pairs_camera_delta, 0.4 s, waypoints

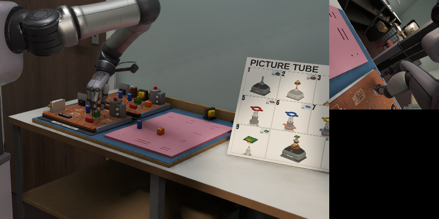R -206 -3 1640, -5 96 26, -42 22 -88, 12, tips 13 22 104, 13 58 105, 6 36 55, -8 35 49. Base. Camera 550, 3 -96 -28

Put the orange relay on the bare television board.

position x=+87 y=-5 z=-30 rotation rx=+1.2 ry=-32.3 rz=-10.1 grip=+2 thumb thumb_x=+0 thumb_y=-2 thumb_z=+1 index index_x=+0 index_y=+1 index_z=+0 middle middle_x=+0 middle_y=+0 middle_z=+6 ring ring_x=+0 ring_y=-1 ring_z=+5 | base forward=+0 left=+0 turn_left=+0.0
